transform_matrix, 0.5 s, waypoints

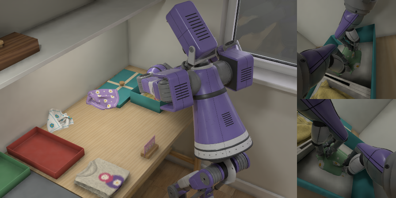R 623 -245 31, 4 0 -100, 92 39 3, 0, tips 16 34 124, 21 49 125, 7 49 125, -13 47 122. L 588 -168 31, -3 -9 -100, -89 46 -2, 0, tips 15 -39 125, 21 -54 127, 4 -51 126, -13 -47 122. Base. Camera -1069 991 1281, 71 -43 -55, -52 -86 0
right matrix: -0.386 0.922 0.039 0.623 0.922 0.387 -0.005 -0.245 -0.019 0.034 -0.999 0.031; gripper: 0.000; thumb: 0.016 0.034 0.124; index: 0.021 0.049 0.125; middle: 0.007 0.049 0.125; ring: -0.013 0.047 0.122
left matrix: -0.461 -0.887 -0.030 0.588 -0.882 0.462 -0.094 -0.168 0.097 -0.017 -0.995 0.031; gripper: 0.000; thumb: 0.015 -0.039 0.125; index: 0.021 -0.054 0.127; middle: 0.004 -0.051 0.126; ring: -0.013 -0.047 0.122
base: 0.000 0.000 0.000

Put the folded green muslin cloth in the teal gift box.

right matrix: -0.386 0.922 0.029 0.615 0.922 0.386 -0.008 -0.248 -0.018 0.024 -1.000 0.028; thumb: 0.019 0.067 0.109; index: 0.019 0.028 0.115; middle: 0.005 0.041 0.120; ring: -0.013 0.048 0.122
left matrix: -0.458 -0.888 -0.038 0.580 -0.883 0.460 -0.096 -0.172 0.102 -0.011 -0.995 0.027; thumb: 0.019 -0.075 0.108; index: 0.019 -0.031 0.116; middle: 0.005 -0.041 0.120; ring: -0.013 -0.048 0.122
